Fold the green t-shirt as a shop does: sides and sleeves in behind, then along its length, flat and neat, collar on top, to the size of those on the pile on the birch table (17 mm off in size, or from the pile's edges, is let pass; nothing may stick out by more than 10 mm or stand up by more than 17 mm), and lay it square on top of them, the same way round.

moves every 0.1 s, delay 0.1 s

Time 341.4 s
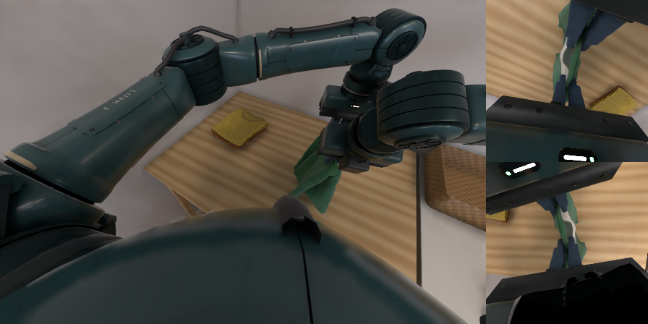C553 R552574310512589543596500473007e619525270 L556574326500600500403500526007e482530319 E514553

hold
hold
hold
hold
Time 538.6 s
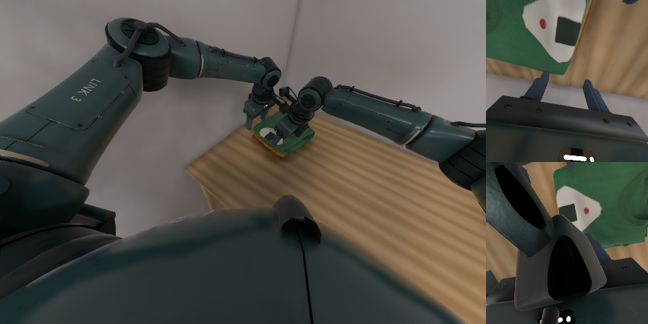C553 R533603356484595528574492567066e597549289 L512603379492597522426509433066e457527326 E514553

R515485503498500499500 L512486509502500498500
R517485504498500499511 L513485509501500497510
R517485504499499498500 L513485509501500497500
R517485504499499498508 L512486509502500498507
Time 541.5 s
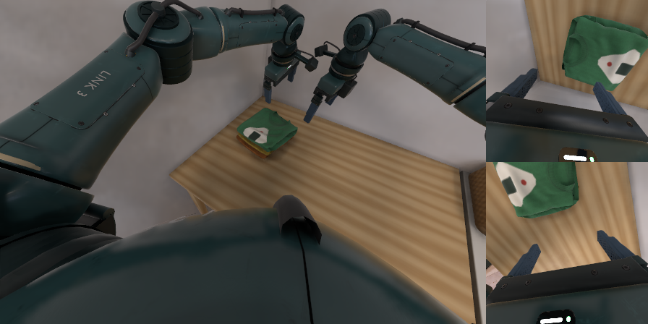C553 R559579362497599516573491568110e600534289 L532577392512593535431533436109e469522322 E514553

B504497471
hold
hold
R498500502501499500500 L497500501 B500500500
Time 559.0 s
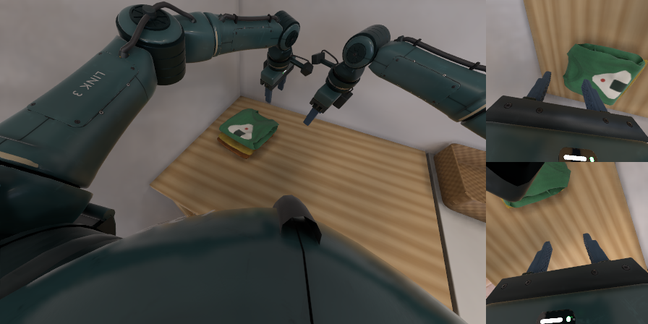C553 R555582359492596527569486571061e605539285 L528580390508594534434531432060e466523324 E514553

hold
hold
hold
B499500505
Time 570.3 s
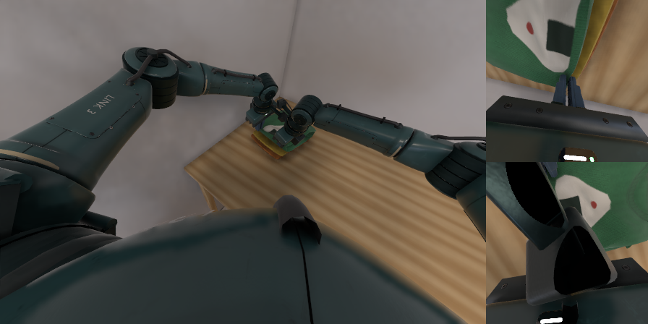C553 R535613359491593537576482563007e596555288 L516613383500596529425519437006e457537326 E514553

R498501499499499501500 L498500498
R498501499499500501500 L497501498499500501500
R498501498499500501500 L497501498
R498501498499499501500 L498501499499499501500
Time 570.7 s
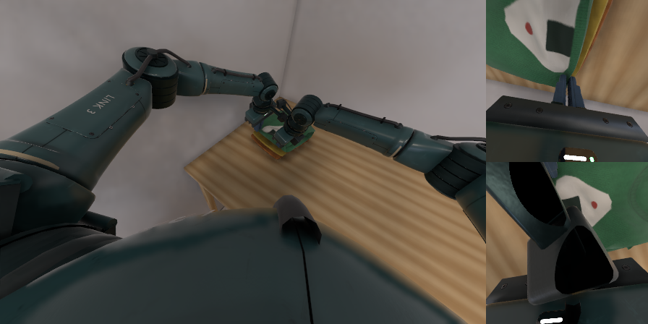C553 R534613359490593535575484564007e596556288 L515613382497596527425516436006e457537326 E514553

R498502499499499501500 L498502499
hold
R499501500500500501500 L499501499
hold
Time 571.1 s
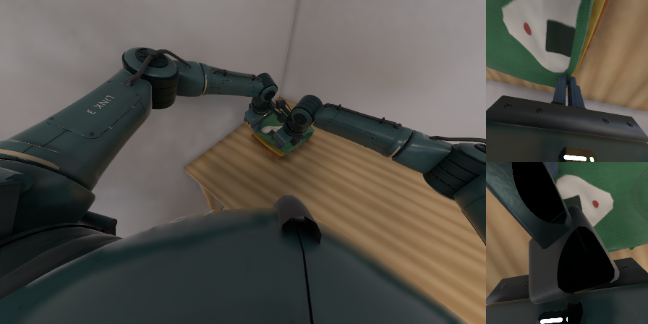C553 R533614358488593534575486565007e595556288 L514614381496597526425514435006e457537326 E514553

L499500500500500501500
hold
hold
hold
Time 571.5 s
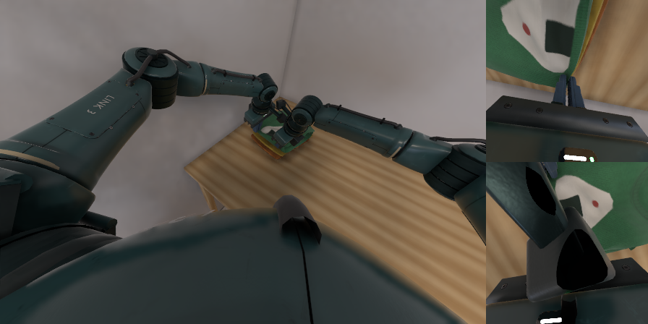C553 R533614358488593534575486565007e596556288 L513614381496597526425514435006e457537326 E514553

R499501499
R499501499499500500500 L499501499499500500500
R499502499499500501500 L499502499499500501500
R499502499 L499503499
R499503499 L499504499
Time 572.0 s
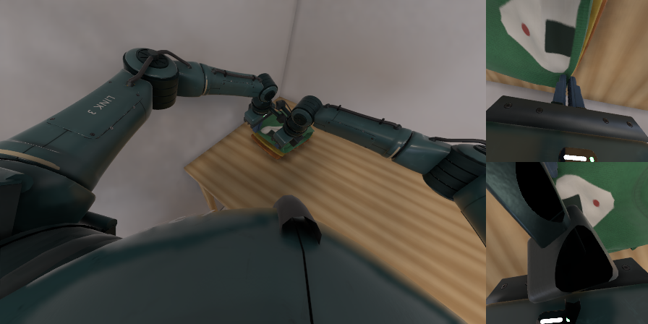C553 R533615358487593534575487565007e595557288 L513614381495597525425513435006e458537326 E514553

R499503499499500500506 L499504499499500500507
R499503499499500501500 L498503499499500501500
R498502499499500501509 L497501498499500502513
R498501498499500501500 L497501497
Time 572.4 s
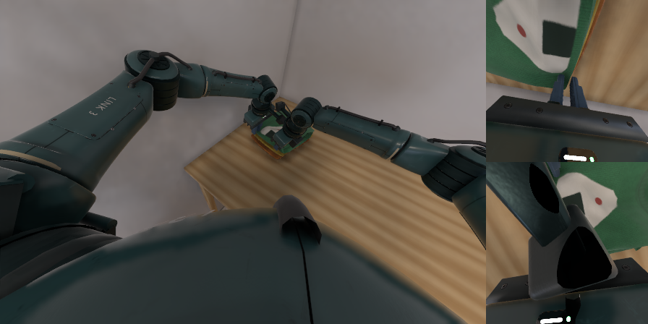C553 R533616357486593533575488565018e595557288 L513615380494597524425511435017e458538326 E514553

R497501498499500501508 L497501498499500501508
R497501498498500502500 L497501498498500501500
R497500497498500502508 L497501497498500501508
R497501497 L497502497498500502500
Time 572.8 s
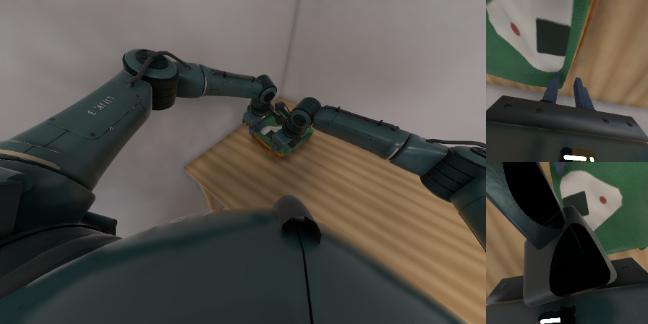C553 R531616356484594531575491565032e595558288 L511615379492597522425509435032e457538326 E514553

R497501498499500501508 L497501497499500502509
R496501497498500502500 L496501497499500502500
R497500497 L497500498498500501500
R498499498 L498499498
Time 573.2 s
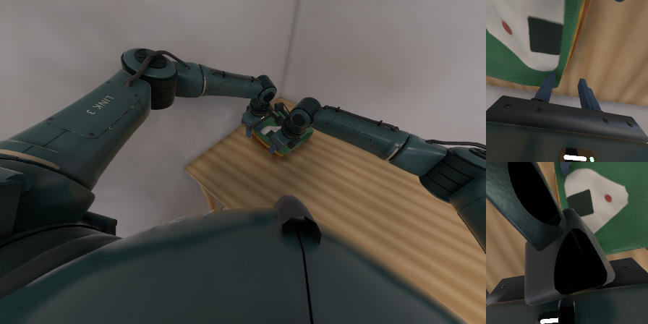C553 R530616355482594529576494565044e595558288 L510615378490597521424506435045e457537326 E514553

R499497500 L499497499
R499494501 L500495500
R500493500 L500494501
R500492500 L500492501
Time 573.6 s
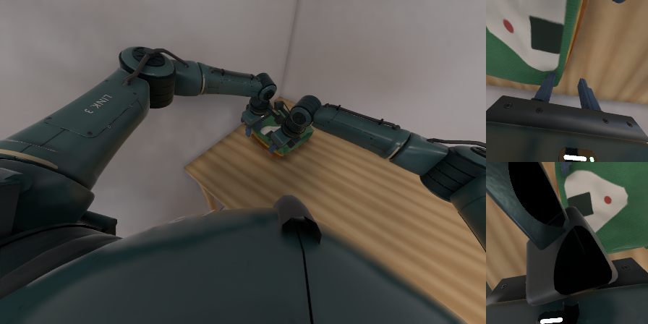C553 R529614355482594529576494565044e595558288 L510614377490598519424505435044e456537326 E514553

R501492501500500500503 L500491501
R501491501 L501490501
R501490501500500500504 L501490501500500500503e502492500
R501489501 L501489501
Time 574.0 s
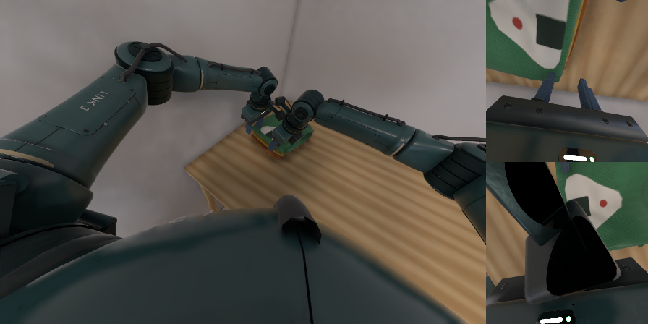C553 R530610355482594529576494565048e595556288 L510610378490598519424505435046e456535326 E514553

R501488501500500500509 L502488501501500500509
R504487502499499499500 L503488502501499499500
R507486502499499499510 L505487503501499497510
R511485502499499498500 L508486505502499497500
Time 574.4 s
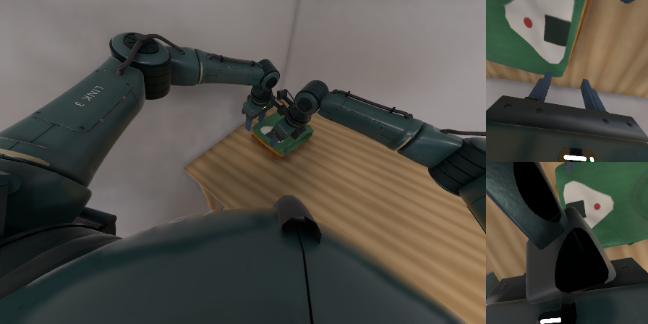C553 R531605356483594528575494566061e596554289 L511605378491597520425507434061e456532326 E514553

R514484503499499498510 L511485505502499497511
R517483504500499498500e508487498 L514485506502499497500
R519484503499499498511 L514485507501499497511
R520484502499499498500 L515485506501499497500
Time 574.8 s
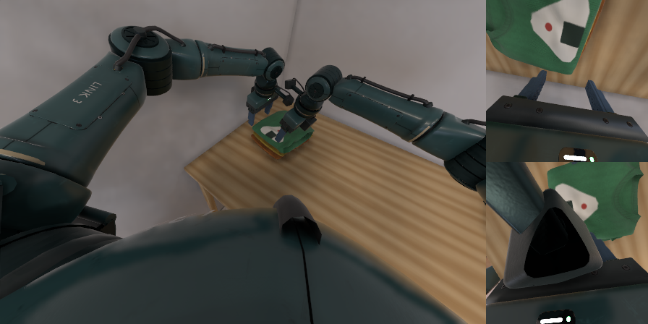C553 R537598357485595527574493567075e598549288 L515599381495597523426512434076e458530326 E514553

R520485502499499498508 L515485506502499497507
R518487501 L515485505502499497500
R517488501499500498504 L514485505502499496504
R516489501499500498500 L513486505503500496500e507491498
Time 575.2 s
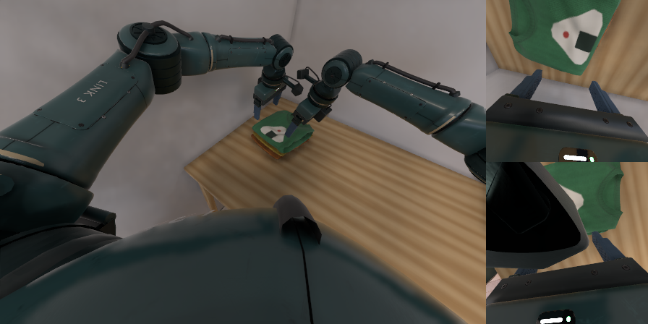C553 R546591358487596525573492568096e602545287 L522591384499597525428517433096e462528325 E514553

R515489501499500499504 L512487505503500497504e507492497
R515490500499500499500 L513487504502500497500
R515491500498500499503 L513487503502500497503
R514492499498500499500 L512488503502500497500
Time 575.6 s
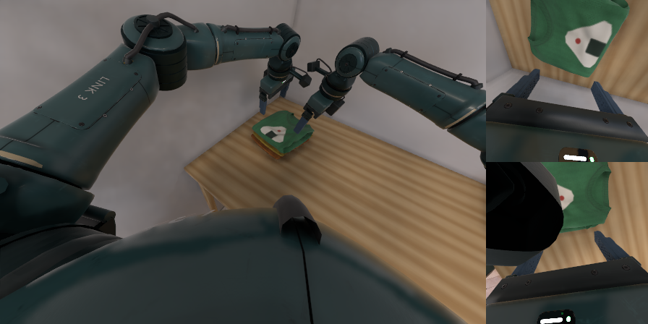C553 R553587358489597524573491568103e604542285 L528585385504596529429523433103e466526324 E514553

R513493499499500499503 L512489503502500497503
R513494499499500499500 L511490502502500497500
R512494499499500499500 L510490502502500497500
R511494499499500499500 L510491502502500498500
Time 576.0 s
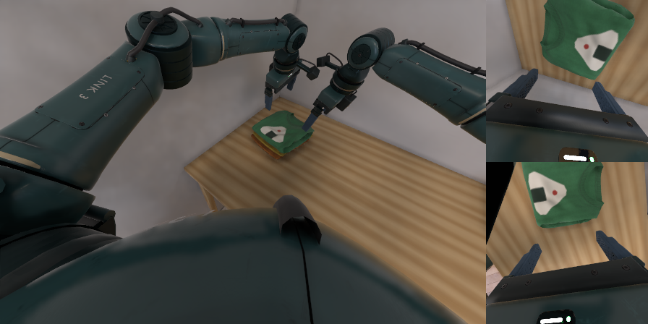C553 R559584358491597522573492568106e606541284 L533580387508594532430528434106e469525323 E514553

R510495499499500499504 L509492502502500498504
R509497499 L508493502
R506497500 L506495502501500499500
R503498500 L504497501501500499500
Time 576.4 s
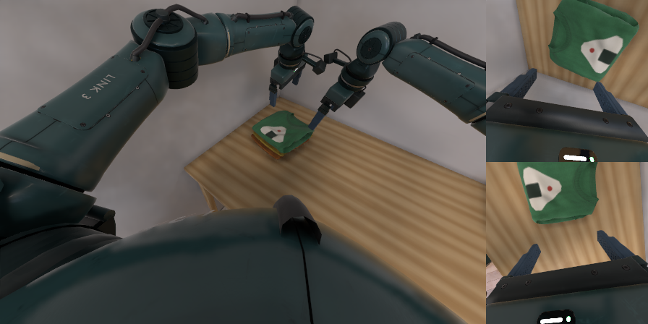C553 R563582358492597521572492568110e608539283 L536577387511593534431531435110e471524322 E514553

L501499500
hold
hold
R500503499
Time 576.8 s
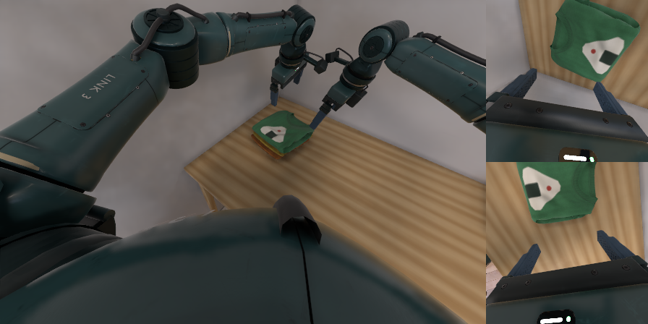C553 R563581358492597521572492568110e608539283 L537577388511593535431533435110e472524322 E514553

R500506499500500500494
R500509498500501501500
R499511498501501502490
R499514497e505504495
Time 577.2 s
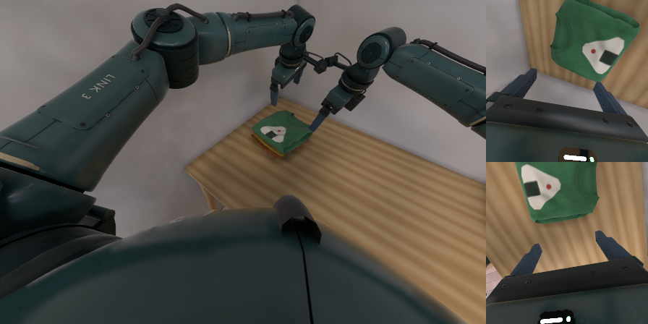C553 R563584357491597521573492568100e608541282 L537577388511593535431533435110e472524322 E514553

R499516497501500502493
R498516497501501503500
R498518497501501503493
R498519497501501503500
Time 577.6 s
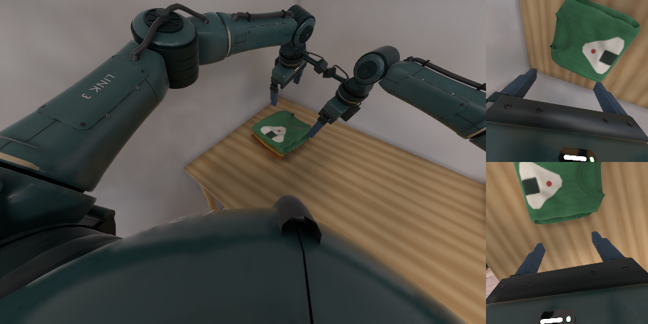C553 R563591356488597523574494567086e610543280 L537577388511593535431533435110e472524322 E514553

R498519498501501503491
R499520498502501503500
R499520498502501503497
R499519498501501502500
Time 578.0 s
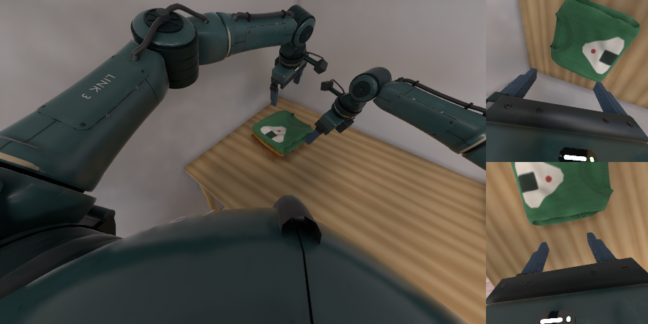C553 R562600355484595525575496566072e612549278 L537577388511593535431533435110e472524322 E514553

R498518500500501502496
R497518501
R496517501500500501497
R496516502500500501500
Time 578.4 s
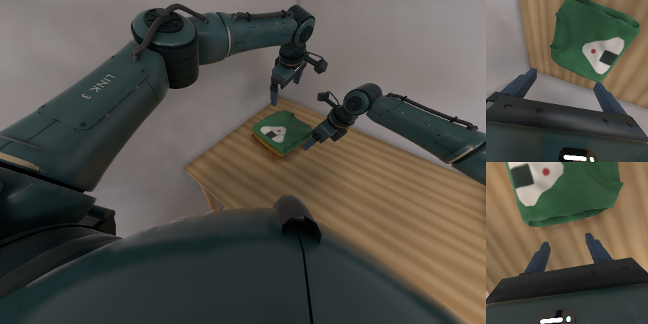C553 R561608355481595525576498565065e612553277 L537577388511593535431533435110e472524322 E514553

R497515502501501501500
R497513502501501501500
R496512502500500501496
R496510503500500501500
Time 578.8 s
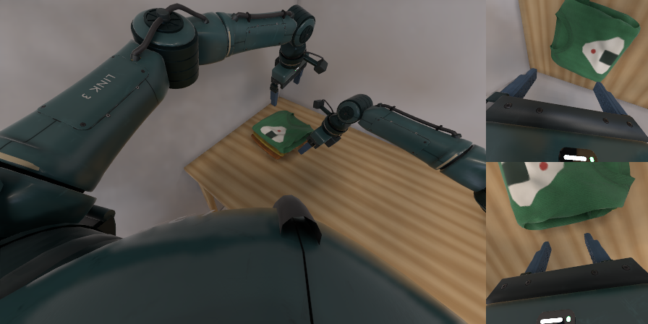C553 R559614355480594526576498564061e610557277 L537577388511593535431533435110e472524322 E514553

R497509503500500501500
R498507502
R499505501500501501500
hold
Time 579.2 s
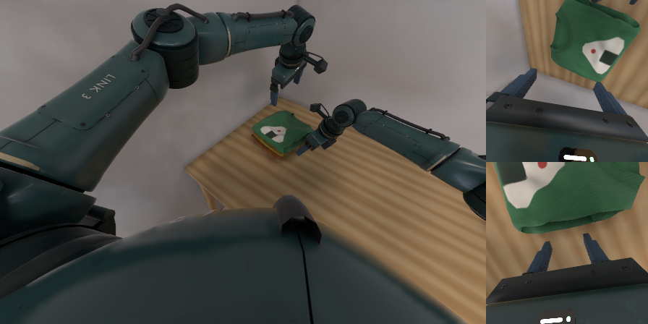C553 R558618356479594526576499565061e609559278 L537577388511593535431533435110e472524322 E514553

hold
hold
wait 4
R500500501
R499500501
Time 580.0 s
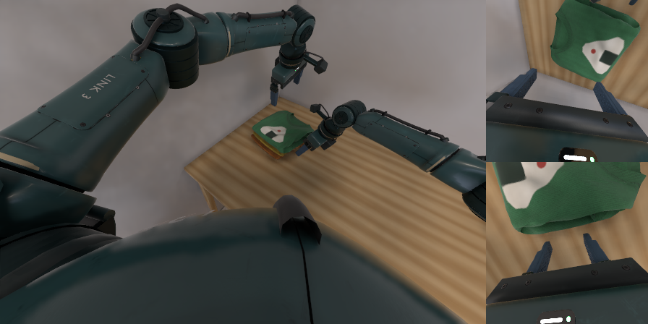C553 R558618356479594526577500564061e609559278 L537577388511593535431533435110e472524322 E514553

R498499502
R498499502
R498500503
R498500503
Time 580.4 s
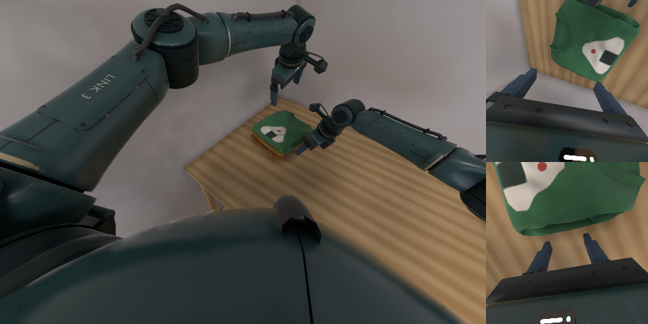C553 R557618357479594526577500564061e608559278 L537577388511593535431533435110e472524322 E514553

R498500503e498496503
R498500503
R497500503
R497500502
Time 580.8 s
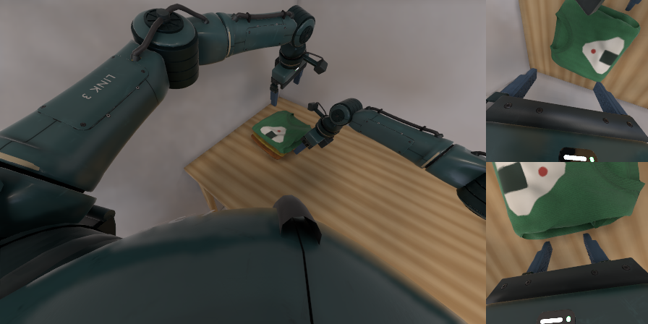C553 R556618359479594526577500564061e607558280 L537577388511593535431533435110e472524322 E514553

R498500503
R498500503
R497500503
R497500503
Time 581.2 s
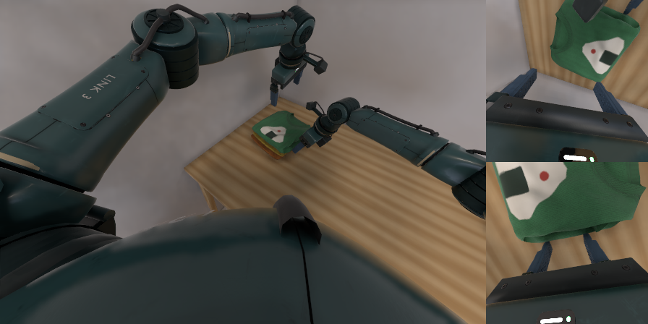C553 R555618360479594526577500564061e605558281 L537577388511593535431533435110e472524322 E514553

R498500503500500500497
R499500502
R498500502
R498500502
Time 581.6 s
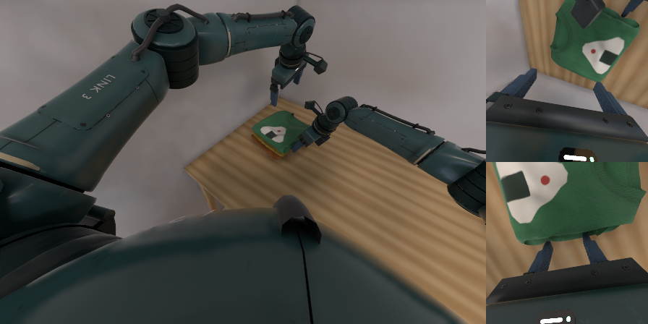C553 R554618361479594526577500564058e604558282 L537577388511593535431533435110e472524322 E514553

R499500502
hold
R500500500500500500503
R500500500500500500503
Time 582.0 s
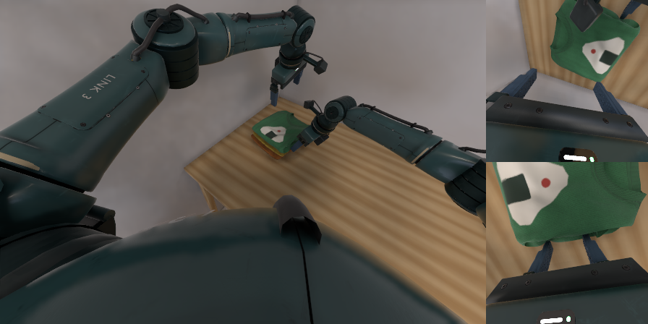C553 R554618361479594526577500564058e603558282 L537577388511593535431533435110e472524322 E514553

hold
R500500500500500500497
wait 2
R500500500500500500509
hold
R499500501
R498500502
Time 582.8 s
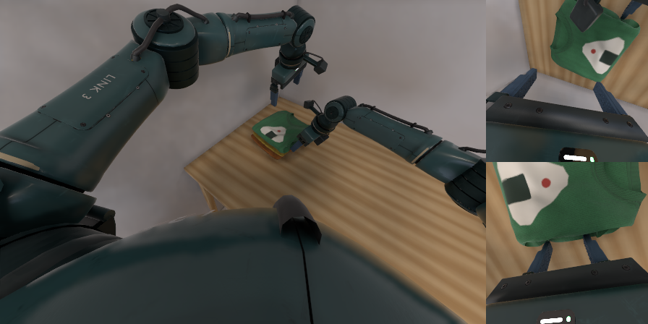C553 R554618361479594526577500564060e603558282 L537577388511593535431533435110e472524322 E514553

hold
R499500502501499500500
hold
R500500500
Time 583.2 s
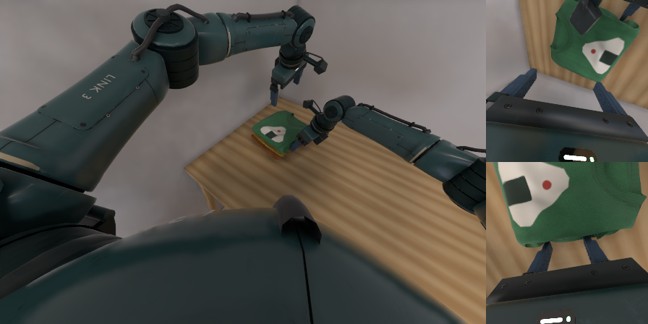C553 R553618362478594526576500564060e603558283 L537577388511593535431533435110e472524322 E514553

hold
R502500498
R503500496
R504500494
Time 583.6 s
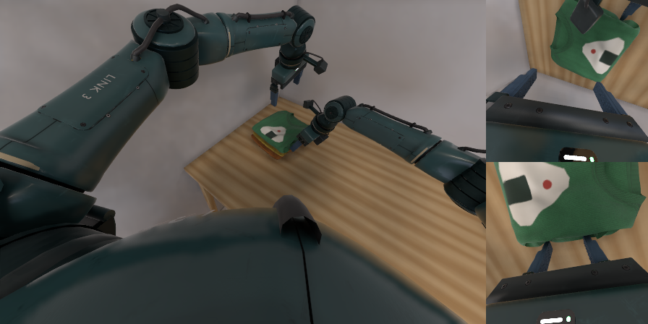C553 R554618362478594526576499565060e603558282 L537577388511593535431533435110e472524322 E514553

R505499493
R505499493
R506499493
R506499493500500500503
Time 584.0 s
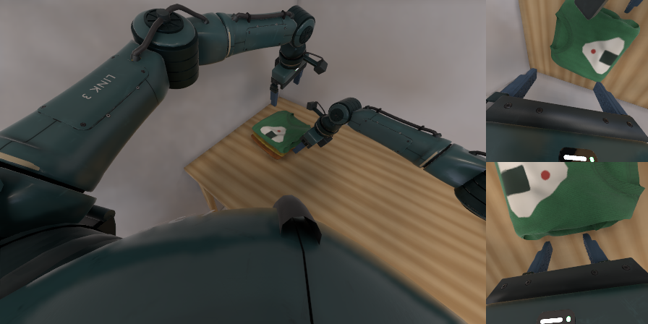C553 R556618359478594527576499565060e606558280 L537577388511593535431533435110e472524322 E514553

R505498494
R505495496499500499505
R505491496
R506488496499500498506
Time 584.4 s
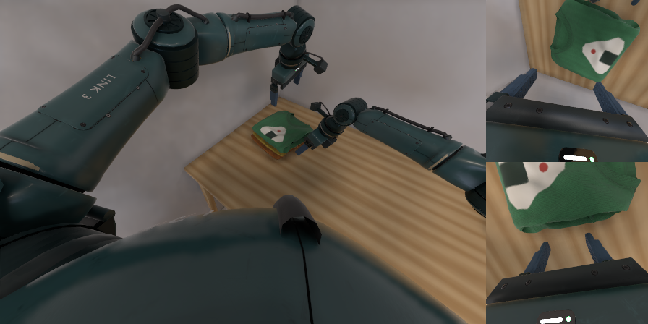C553 R558616356479594526576499565068e609558278 L537577388511593535431533435110e472524322 E514553

R506485497499499498500
R505481497500499498505
R504480498500500498500
R504480499499500498506
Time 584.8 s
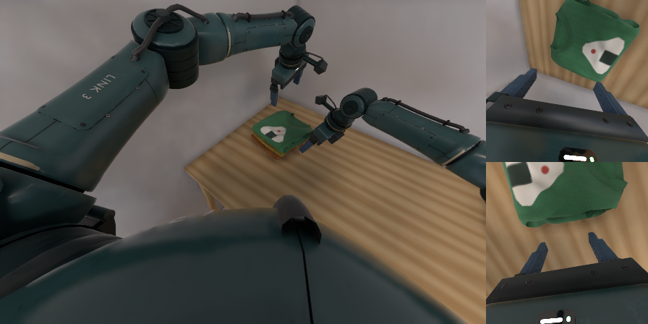C553 R561609355482595526576497565079e611555277 L537577388511593535431533435110e472524322 E514553

R503481499499499499500
R502482500499499498505
R501483501499499498500
R501483501499499498505e500487503
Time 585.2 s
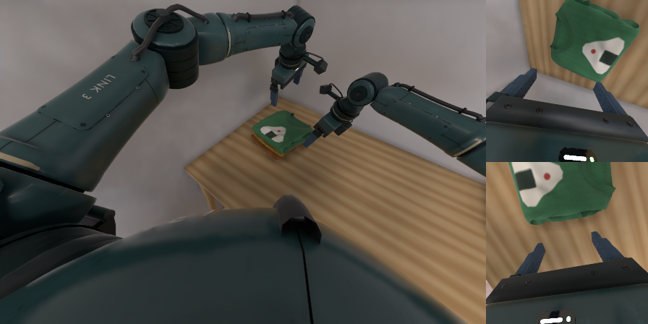C553 R562601355484596524575496566090e612551278 L537577388511593535431533435110e472524322 E514553

R502483502499499497500
R502483502499499497504
R501484502499499498500
R501484502499499498504
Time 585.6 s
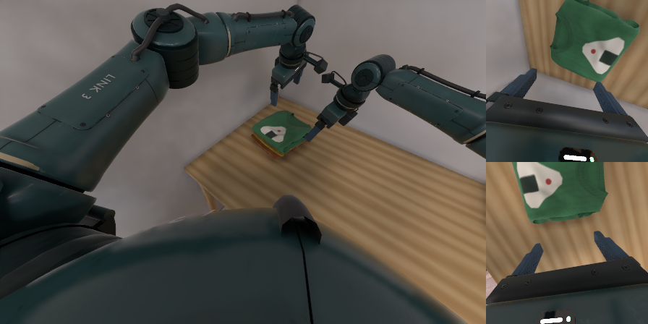C553 R563593356487597523574494567099e611545280 L537577388511593535431533435110e472524322 E514553

R501484502500499498500
R501485502500500498504
R501486502499500498500
R501486503499499498503
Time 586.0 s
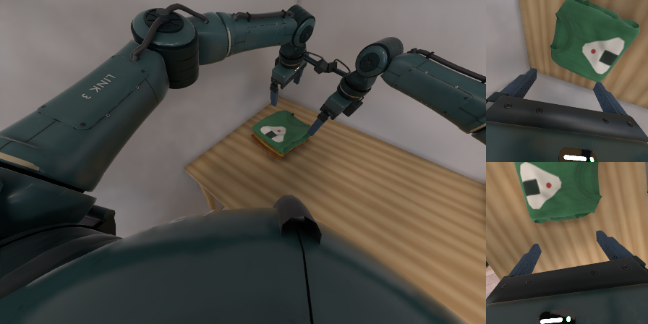C553 R563586356490597522573492568107e610542281 L537577388511593535431533435110e472524322 E514553

R501487502
R500491501500500499500
R500496501500500499500
hold
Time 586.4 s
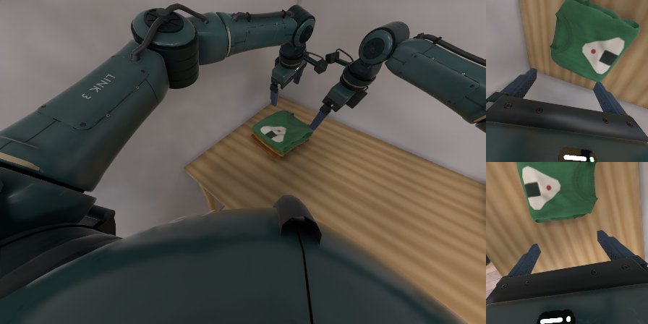C553 R563581357492597521572491568110e608539282 L537577388511593535431533435110e472524322 E514553

hold
hold
R501502499501500502500
R502504498503500503500
R503505497504500505500
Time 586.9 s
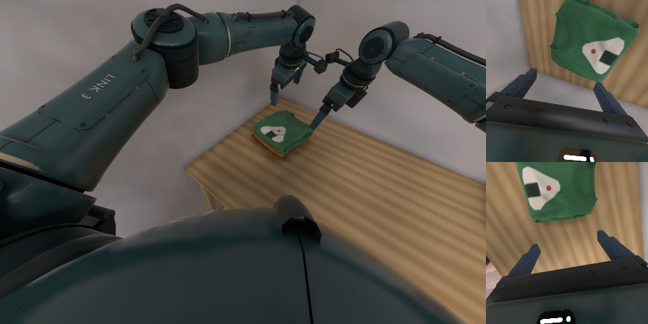C553 R563582357491597522572491568110e609539282 L537577388511593535431533435110e472524322 E514553

R503506497505499506500
R503508496506499507500
R503508496507500508500
R504509496508500508500
